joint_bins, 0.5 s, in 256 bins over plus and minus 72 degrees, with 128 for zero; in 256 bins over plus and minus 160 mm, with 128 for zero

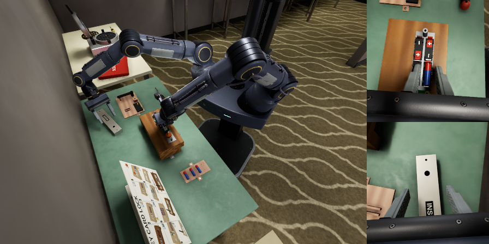R joints 26 62 -34 50 41 81 43, 533 -464 59, 8 51 -85, 99 -15 0, 66. L joints -29 62 7 88 13 36 91, 393 -184 95, -21 -47 -86, -92 40 0, 26. Torso joints 436. Base. Camera 805 263 783, -51 -40 -76, -60 80 -1

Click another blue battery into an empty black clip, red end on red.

128 128 128 128 128 128 128 153 133 114 127 134 127 137 125 59 128 128 128 128
